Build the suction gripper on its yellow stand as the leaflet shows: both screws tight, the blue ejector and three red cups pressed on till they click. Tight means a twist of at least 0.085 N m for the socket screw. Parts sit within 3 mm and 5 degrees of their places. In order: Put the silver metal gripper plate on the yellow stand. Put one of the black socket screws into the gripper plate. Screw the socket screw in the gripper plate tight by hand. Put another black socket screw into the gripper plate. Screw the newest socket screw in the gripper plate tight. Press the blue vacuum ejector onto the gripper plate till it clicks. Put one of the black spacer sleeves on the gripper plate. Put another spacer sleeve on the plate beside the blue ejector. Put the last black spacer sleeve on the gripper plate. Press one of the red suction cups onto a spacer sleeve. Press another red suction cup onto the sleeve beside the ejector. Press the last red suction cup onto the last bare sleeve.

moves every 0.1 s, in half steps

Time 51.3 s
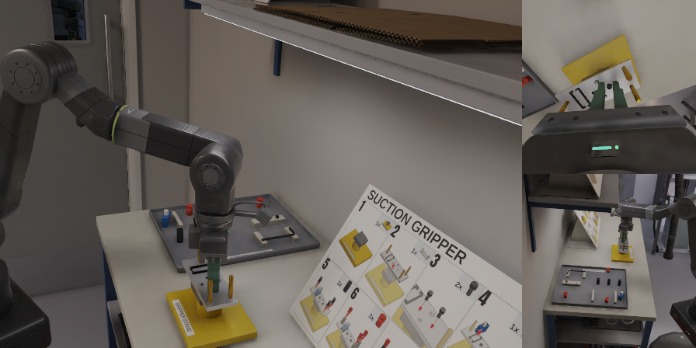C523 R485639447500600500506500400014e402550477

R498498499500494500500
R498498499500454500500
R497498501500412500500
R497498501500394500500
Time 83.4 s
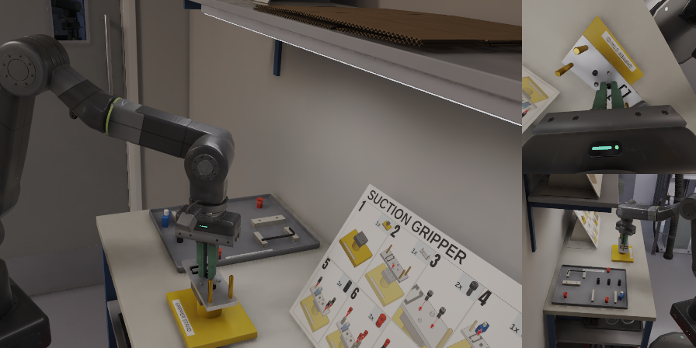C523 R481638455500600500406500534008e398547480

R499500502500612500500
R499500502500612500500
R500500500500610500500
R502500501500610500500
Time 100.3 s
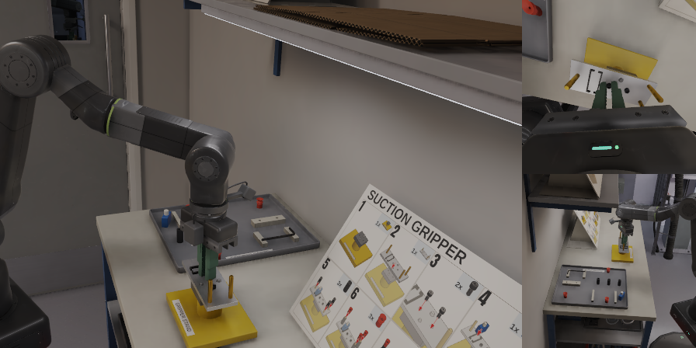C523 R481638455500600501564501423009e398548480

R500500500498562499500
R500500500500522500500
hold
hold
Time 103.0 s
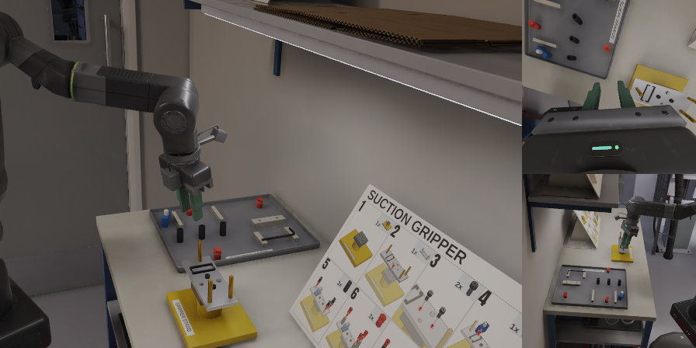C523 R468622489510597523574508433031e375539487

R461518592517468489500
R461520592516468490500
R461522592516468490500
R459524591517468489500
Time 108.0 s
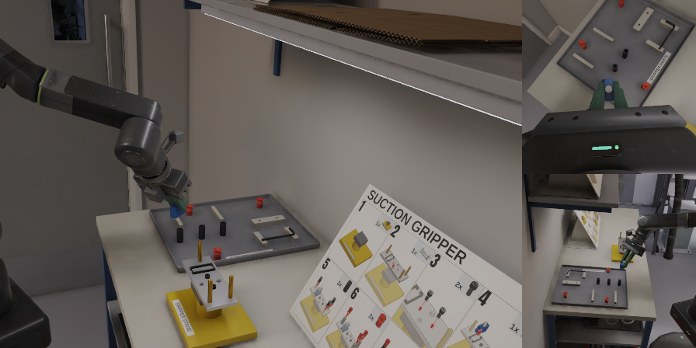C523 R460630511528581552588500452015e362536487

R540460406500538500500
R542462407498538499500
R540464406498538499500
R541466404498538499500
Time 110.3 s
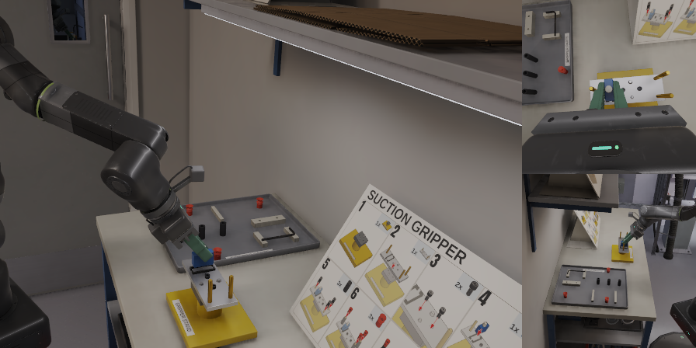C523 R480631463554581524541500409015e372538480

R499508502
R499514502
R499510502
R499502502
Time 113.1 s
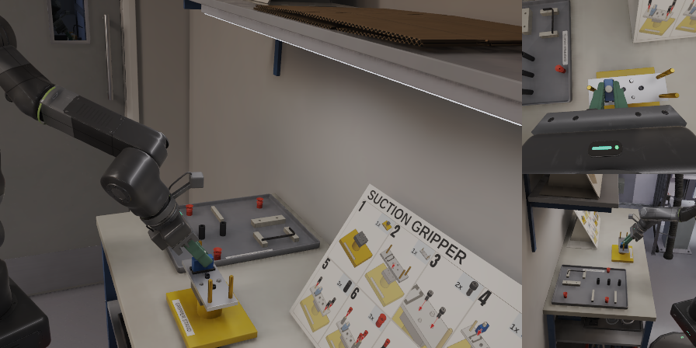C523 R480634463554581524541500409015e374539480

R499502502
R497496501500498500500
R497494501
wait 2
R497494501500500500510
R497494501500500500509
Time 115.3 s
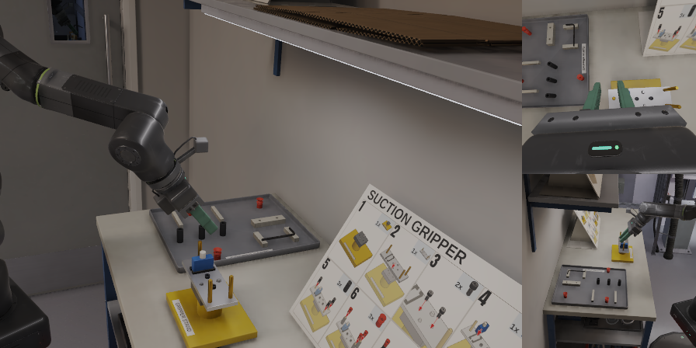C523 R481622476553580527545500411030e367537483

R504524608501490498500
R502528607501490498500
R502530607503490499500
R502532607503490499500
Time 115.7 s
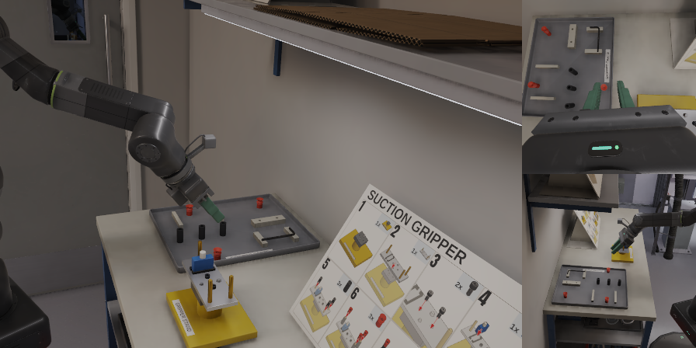C523 R482628500552580531551500414030e368537487

R502534605501490498500
R503534603501490498500
R503534598501490498500
R501534589501492498500
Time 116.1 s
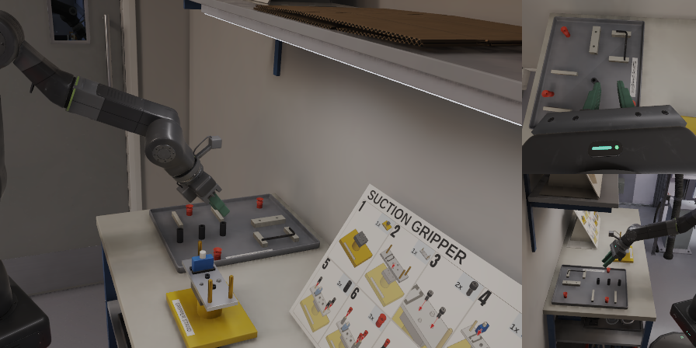C523 R483636522550579535557499418030e374539493

R500532572503494499500
R500532556503494499500
R500538534
R499538515
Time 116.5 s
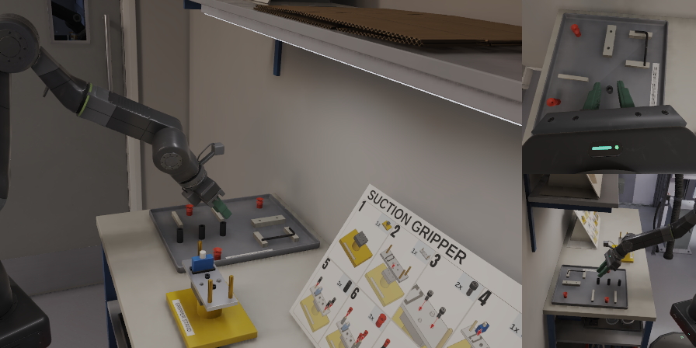C523 R483644532549579537560500420030e380541498

R497524505
hold
hold
hold
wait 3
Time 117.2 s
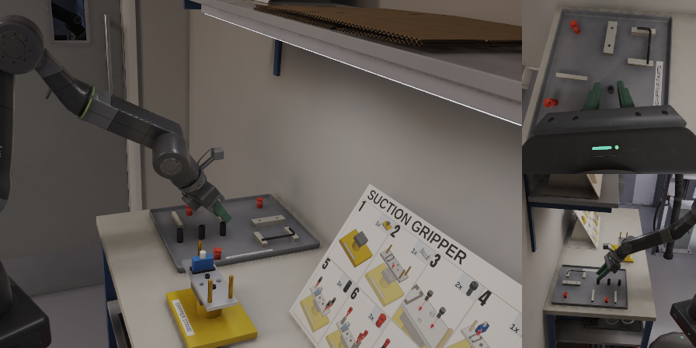C523 R483646533549579537560500420030e382542499

R499498497
hold
hold
hold
R497514501
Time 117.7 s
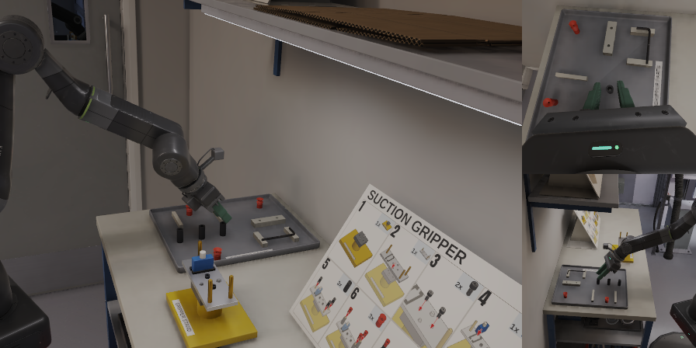C523 R483646532549579537560500420030e382542499

R498530499
R498534499
R498526499
R498514499
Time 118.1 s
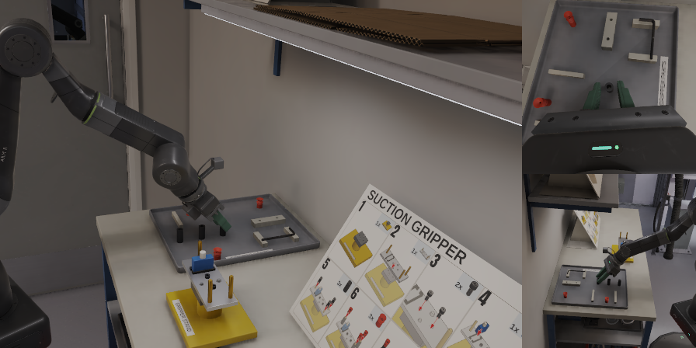C523 R483653532549579537560500420030e386543500

hold
hold
R497498501498500499470
hold
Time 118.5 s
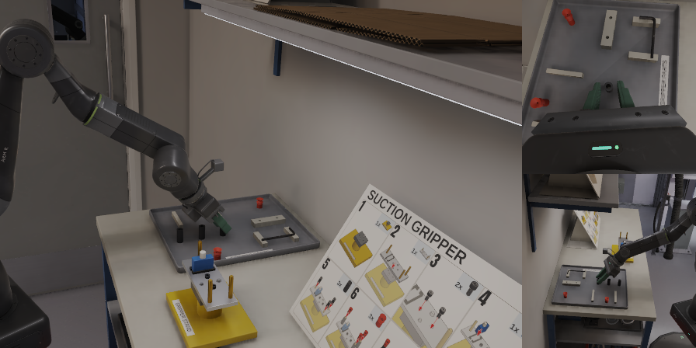C523 R483653532549579537560500420030e386543500

hold
R498498499
hold
hold
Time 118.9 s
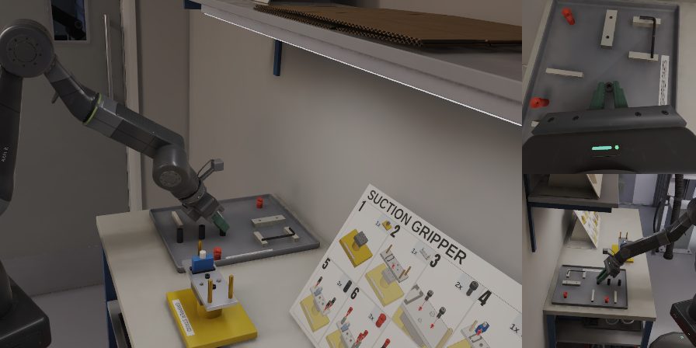C523 R483653532549579537560500420015e386543500

hold
hold
R498476499
R499452497
R501436476500504500500
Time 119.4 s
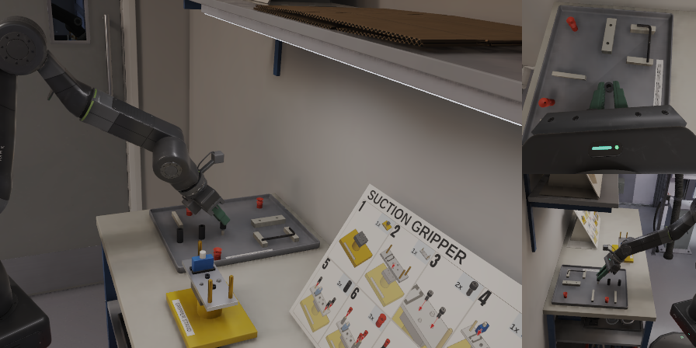C523 R483647532549579536560500420015e383542499

R504432450500508500500
R509438423500514500500
R511452406500518500500
R513462398500518500500
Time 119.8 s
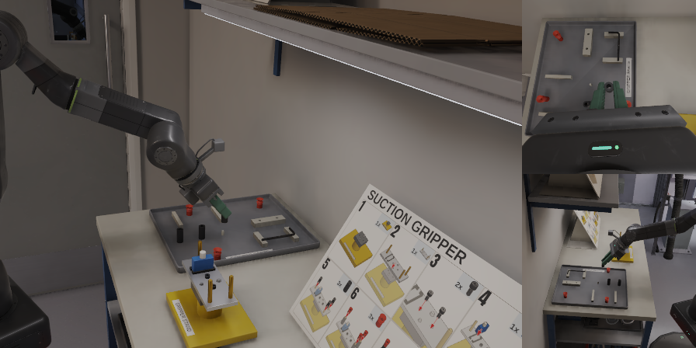C523 R485635514553579531551500414015e376539493

R512464396500518500500
R512464396500520500500
R512466396498520499500
R512468396498518499500
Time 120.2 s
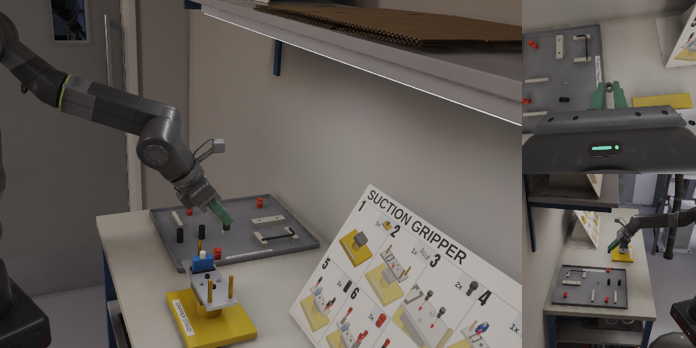C523 R488627491557579524538500408015e372538488

R512468396500518500500
R513470394500520500500
R513470394498520499500
R510472395498520499500
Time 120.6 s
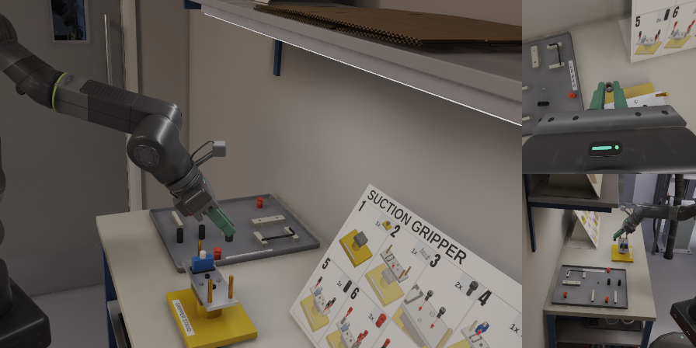C523 R491621468560579516525500403015e373538483

R509474396498520499500
R510476404500518500500
R509480414500516500500
R508490429498514499500
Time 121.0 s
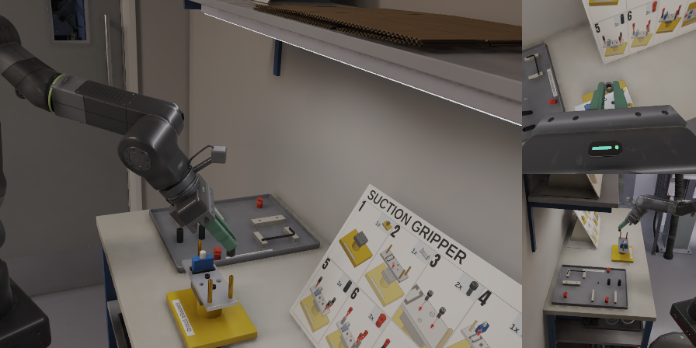C523 R493616447561579508512501401015e376539479

R506500445498510499500
R502518465500506500500
R501530485
R499520497
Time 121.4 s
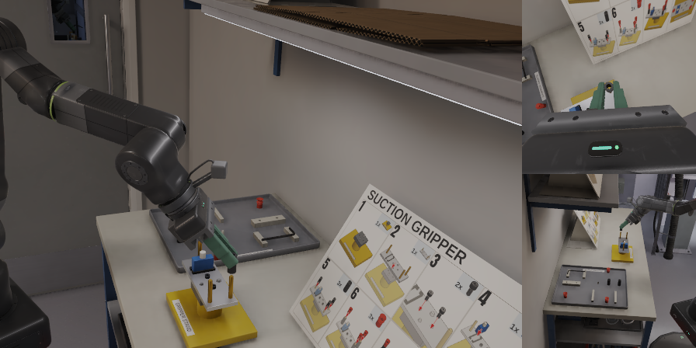C523 R494620441562579506508501400015e379540476

R497506501
hold
hold
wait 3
R500500504
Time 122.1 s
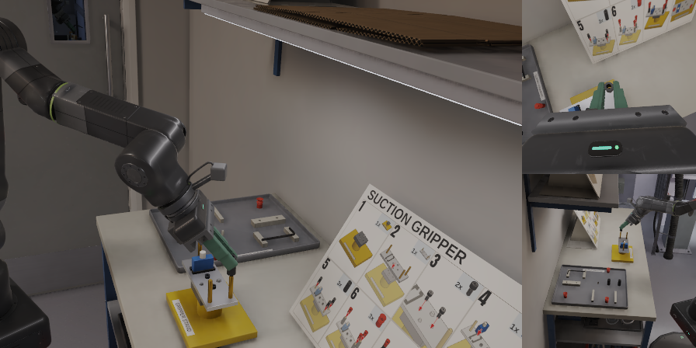C523 R494621441562579505508501400015e380541476

hold
R499498502
hold
hold
R497504501
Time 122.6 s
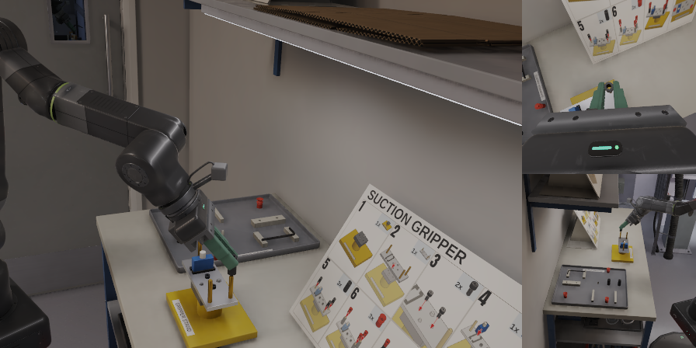C523 R494621441562579505508501400015e380541476

R497510501497502501500
R497512501
R499510502500500500500
hold
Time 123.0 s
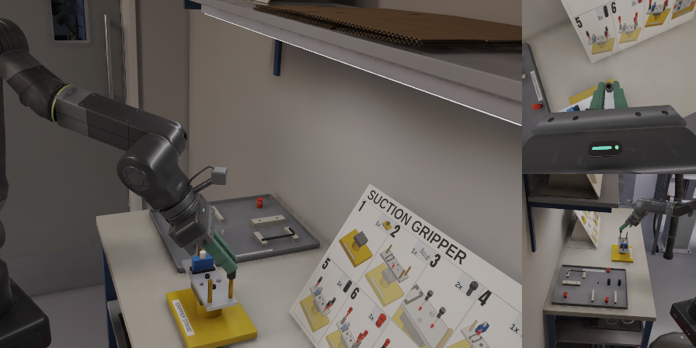C523 R494623441561579504508500400015e381541476

hold
hold
R497510501
R499524502
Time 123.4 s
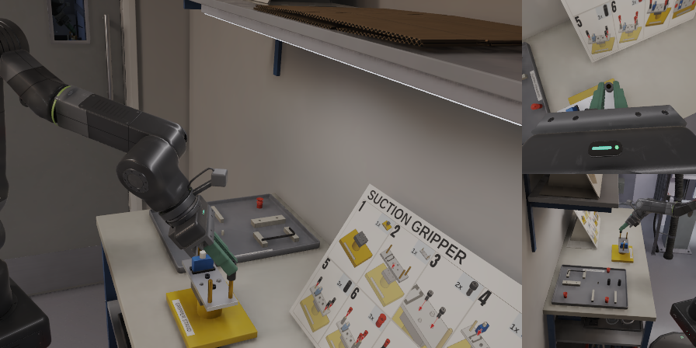C523 R494624441561579505508500400015e381541476

R499532502
R499532502
R497530501
R497526501500500500510
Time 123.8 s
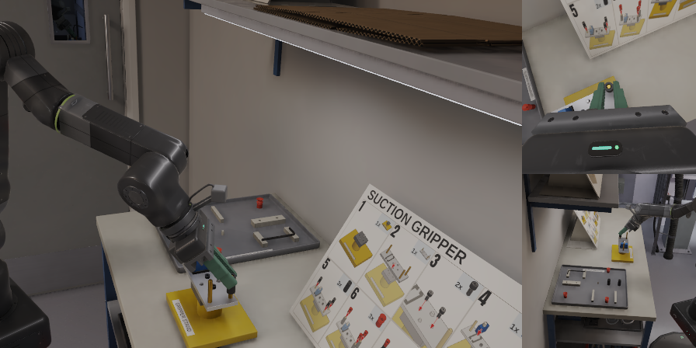C523 R494631441561579505508500400015e384542475

R497514501500500500506
R499504502
hold
hold
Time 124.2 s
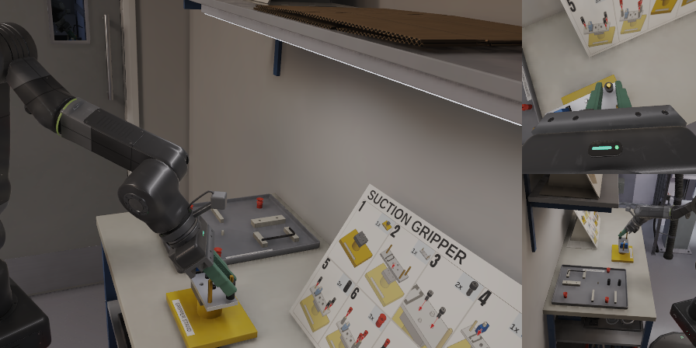C523 R494634441561579505508500400023e385542475

hold
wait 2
R499476502
R497454505500500500509
R492438523500496500500
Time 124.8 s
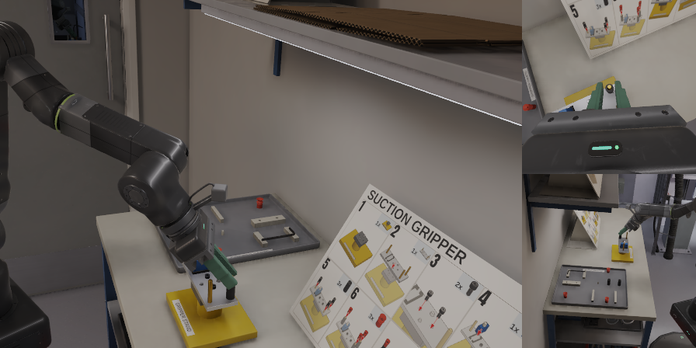C523 R494629441561579505508500400021e382541476

R486438544500492500500
R480462573498486499500
R473494594500482500500
R471512602500480500500
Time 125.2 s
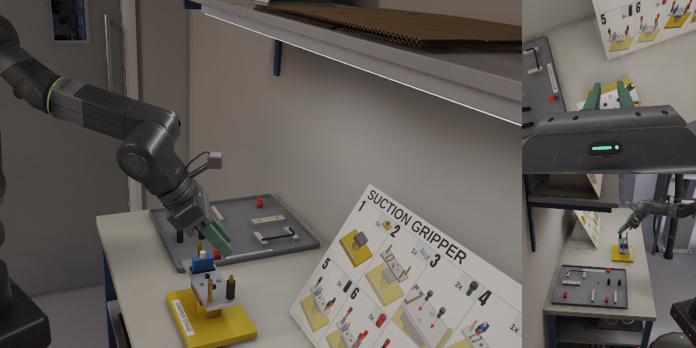C523 R490621456561579510517499401030e374539481

R470518604500480500500
R470520604501480503500
R471522602501480503500
R470522600500480500500
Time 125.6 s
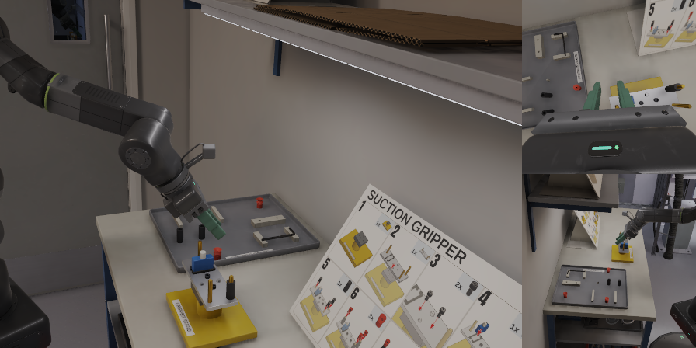C523 R484626478558580519531500405030e369537485

R470524600500480500500
R470526601502480501500
R472526601502482501500
R470528600500482500500
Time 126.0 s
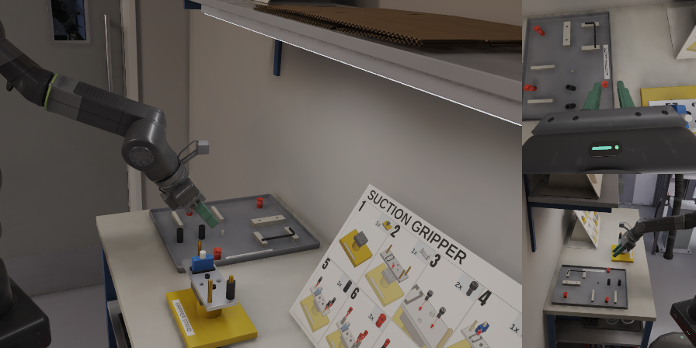C523 R478631500554580527545500411030e366537488

R470528597500480500500
R473526590502482501500
R477526578502484501500
R480528564500488500500
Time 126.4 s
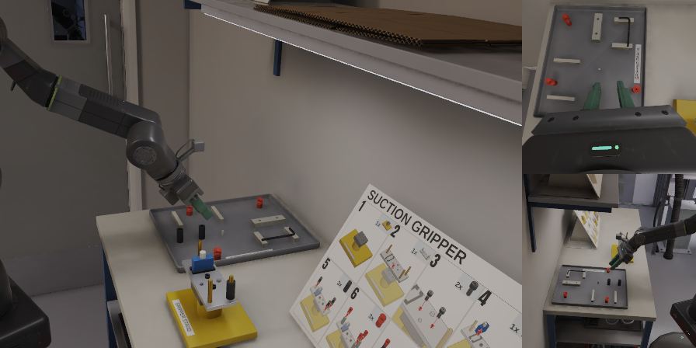C523 R473638520550580533556500417030e367537492

R485530551500490500500
R490534531
R495536513502496501500
R496524503
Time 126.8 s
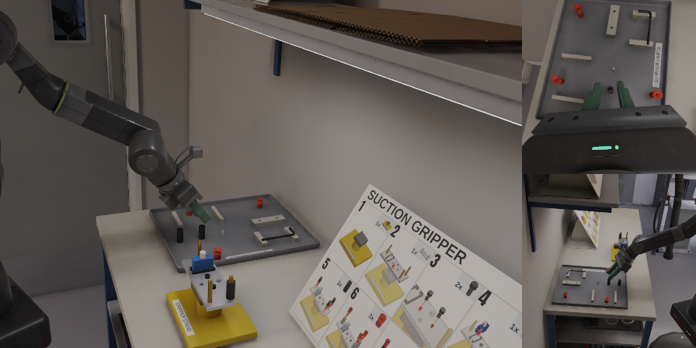C523 R471645527548580536560500420030e372538495

R497506501500500500500
hold
hold
hold
hold
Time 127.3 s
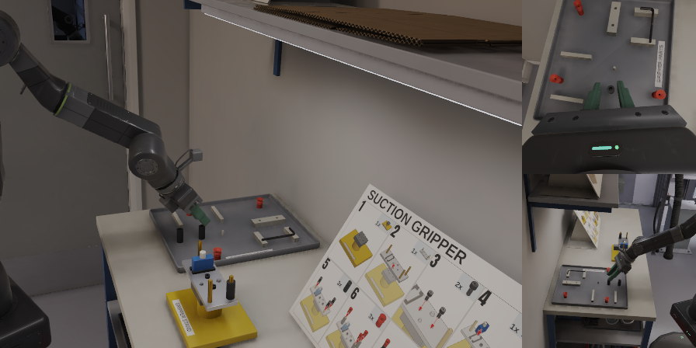C523 R471646527548580536560500420030e372539495

R499500497
hold
hold
hold
R498514499
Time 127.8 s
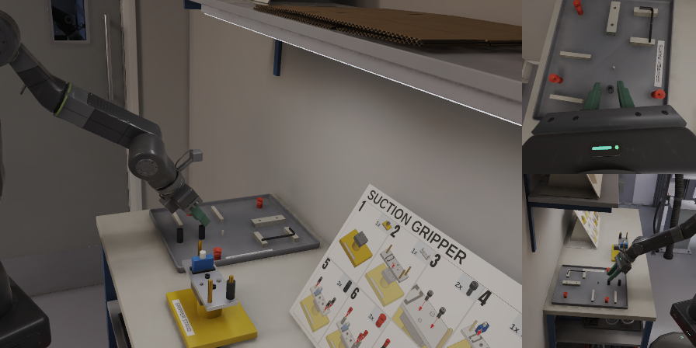C523 R471646527548580536560500420030e372539495

R499530497
R499532497
R498526499
R498514499
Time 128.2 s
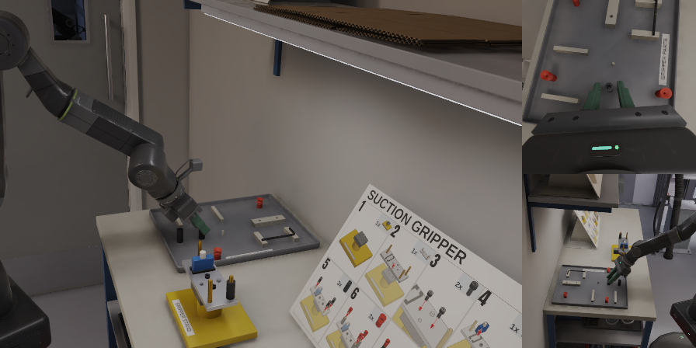C523 R471652527548580536560500420030e377540496

hold
hold
R500498500500500500470
hold
hold
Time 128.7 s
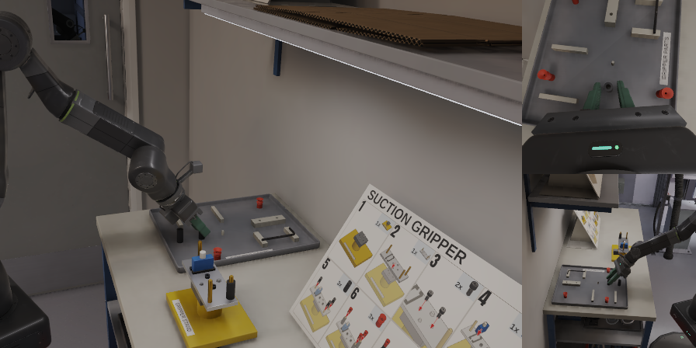C523 R471653527548580536560500420021e377540496

R497498501
hold
hold
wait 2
R498480499
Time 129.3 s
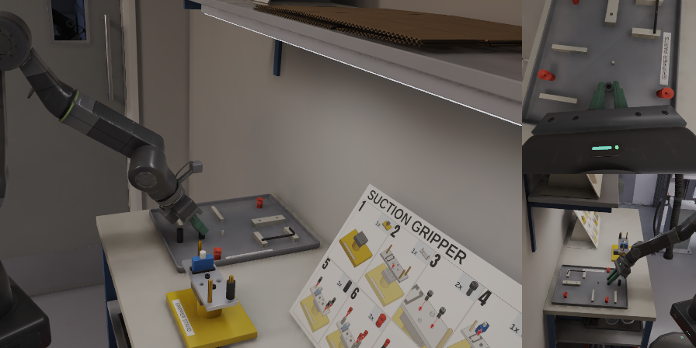C523 R471653527548580536560500420015e377540496

R499458497
R499438484500502500500
R502428467500504500500
R506434442500506500500
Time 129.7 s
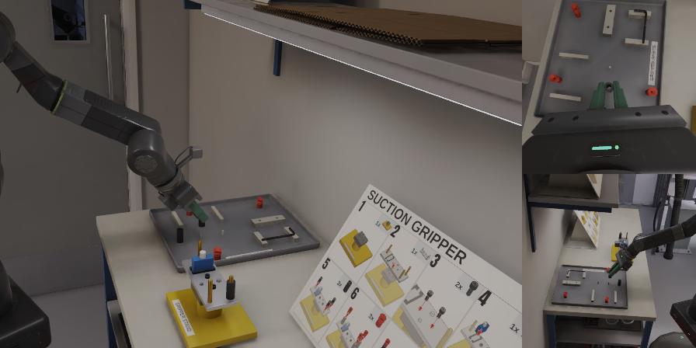C523 R471643524548580536559500419015e369538493

R509444423500508500500
R508452412500510500500
R508452412498510499500
R508456412498510499500
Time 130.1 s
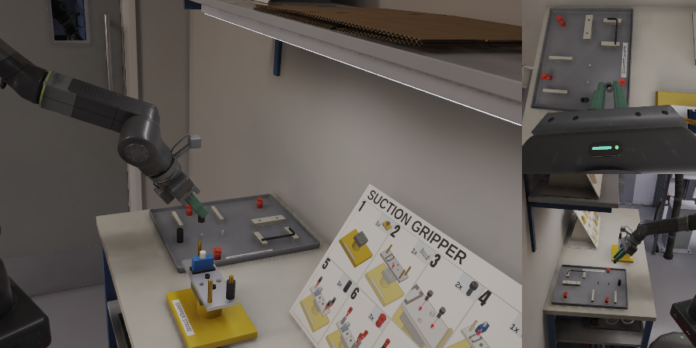C523 R473630505551580532554500416015e362536488

R509456410500510500500
R510458408500512500500
R509460410500512500500
R508464416497510501500
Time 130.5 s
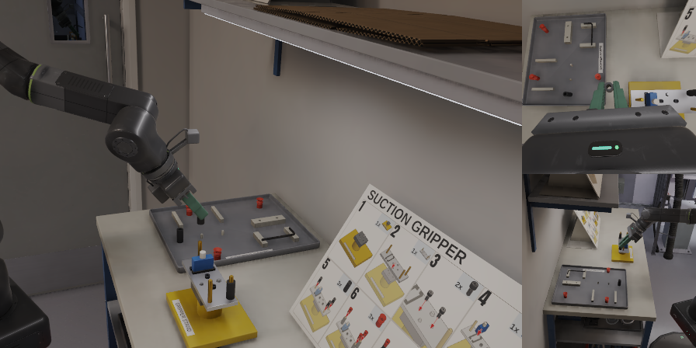C523 R475621485553580528547501411015e360536485

R508470425497508501500
R506484440500506500500
R504496454500506500500
R503514472
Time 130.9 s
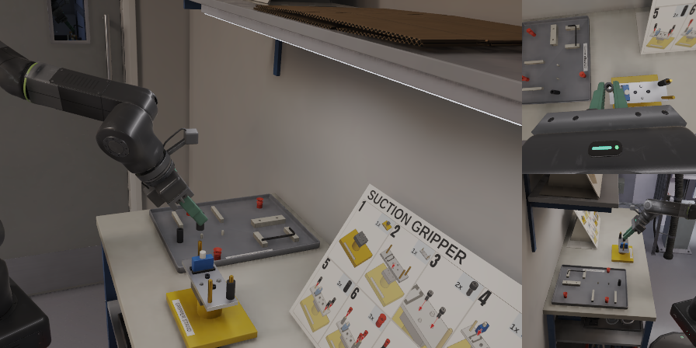C523 R476617471554580525542500409015e361536484

R501526489
R499522497
hold
hold
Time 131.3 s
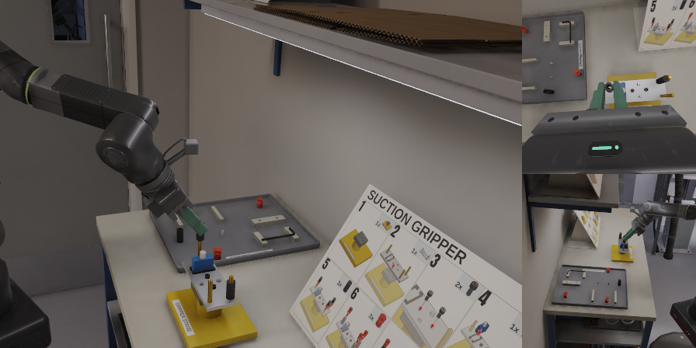C523 R477621469554580525542500409015e363537483

hold
hold
hold
R498498504
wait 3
R499506502
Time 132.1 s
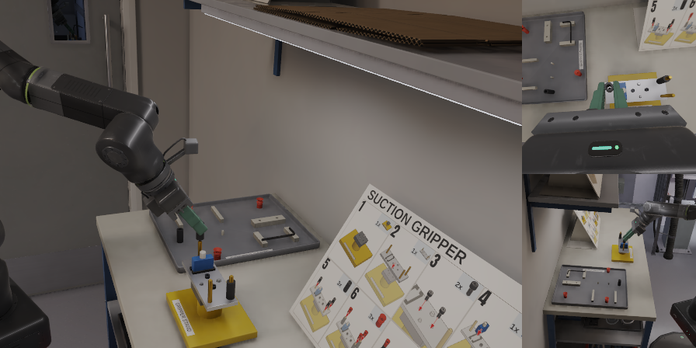C523 R476621470554580525542500409015e363537483

R499512502
R499512502
R499508502
R497504501
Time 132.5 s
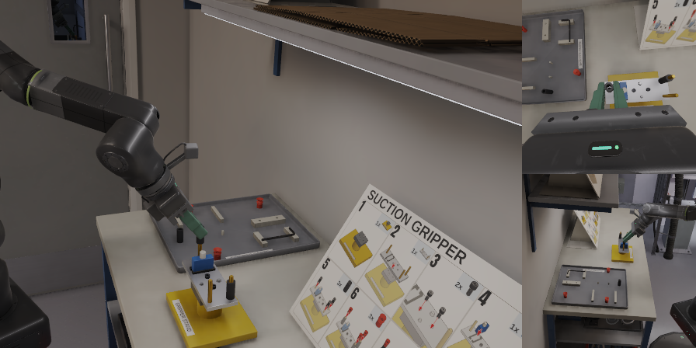C523 R477623470554580525542500409015e364537483

hold
hold
hold
R499512502
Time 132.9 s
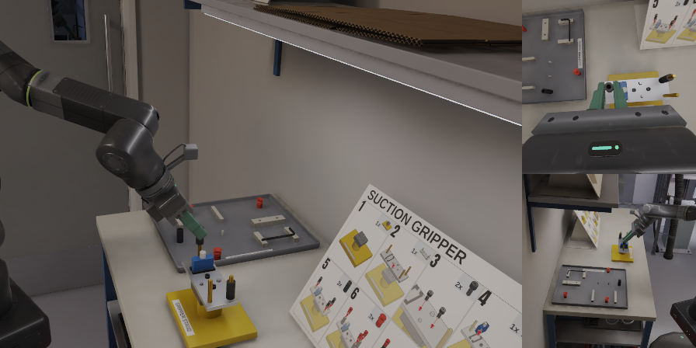C523 R476623470554580525542500409015e364537483

R499524502
R499532502
R499534502
R499532502
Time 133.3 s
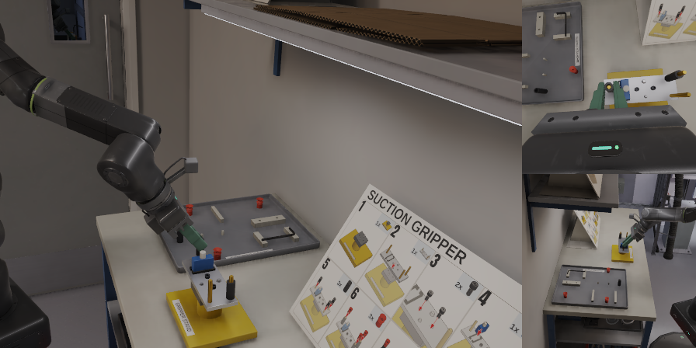C523 R477631470554580525542500409015e367537482

R497526501500500500510
R497514501500500500506
hold
hold
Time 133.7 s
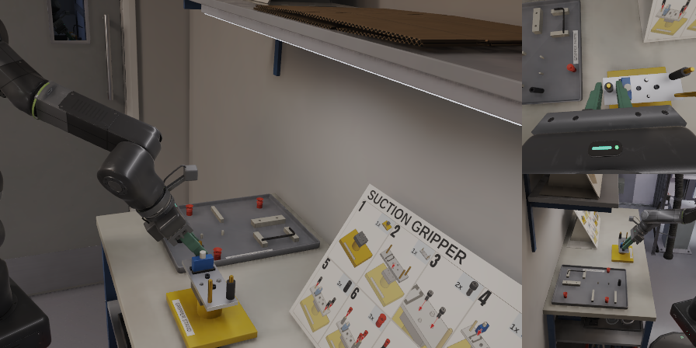C523 R476633470554580525542500409025e369538482

hold
hold
hold
R499500502
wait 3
R497476501
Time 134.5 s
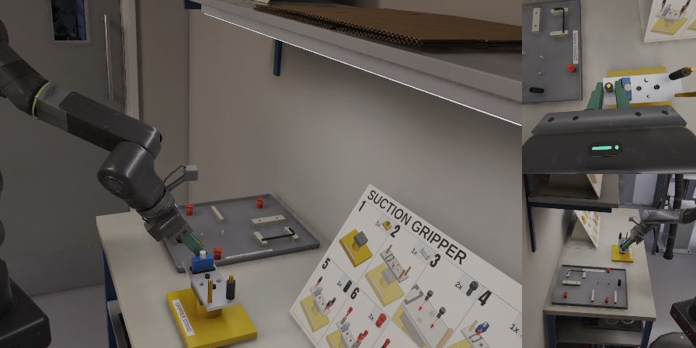C523 R476633470554580525542500409021e369538482

R497454505500500500509
R490442524500498500500
R481444549499494502500
R473474574500492500500
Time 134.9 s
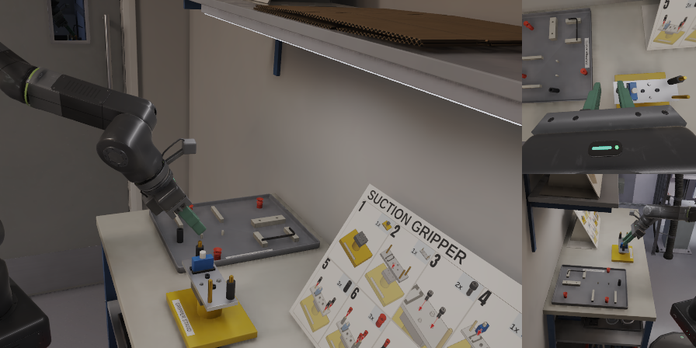C523 R474622477553580526544500410030e362536484

R467510589500490500500
R464532594500488500500
R463538596500488500500
R463540596500488500500
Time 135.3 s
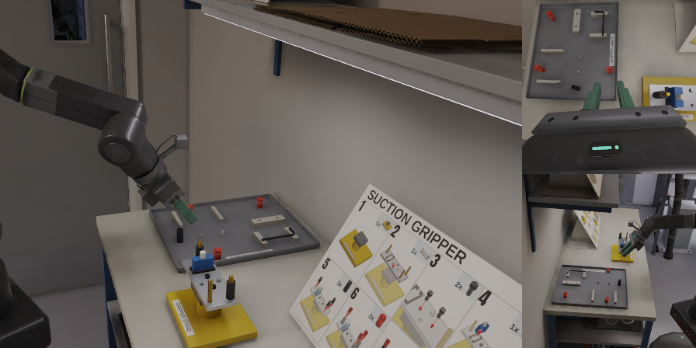C523 R467629498551581530551500414030e356536486

R465540592500488500500
R468540587500488500500
R470538579501490503500
R475538566501492503500
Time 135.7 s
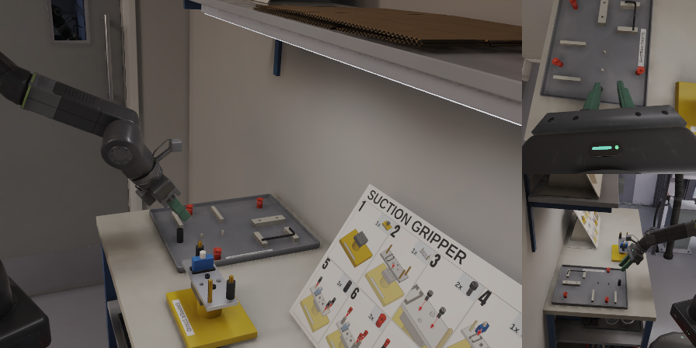C523 R461636514548581533557500418030e356536488

R480538551500494500500
R489540530
R494540512500498500500
R498524504
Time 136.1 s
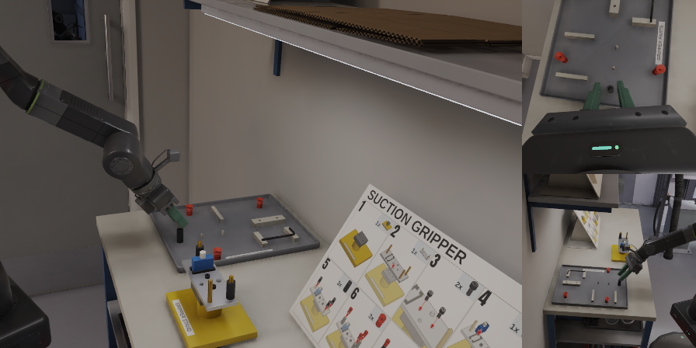C523 R458646521547581534560499420030e361536490

hold
hold
hold
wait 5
R501516498
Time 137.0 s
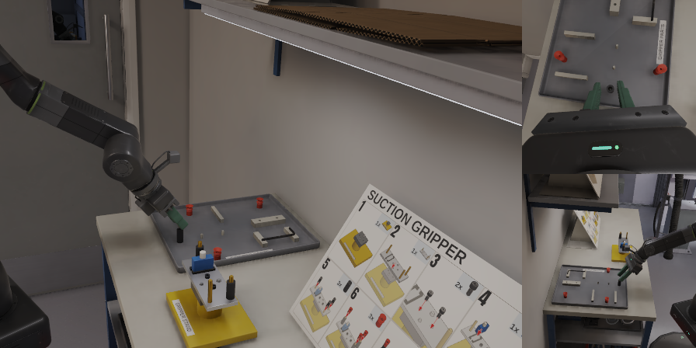C523 R458646521547581535560500420030e362536491

R501530498
R499532497
R499526497
R498514499
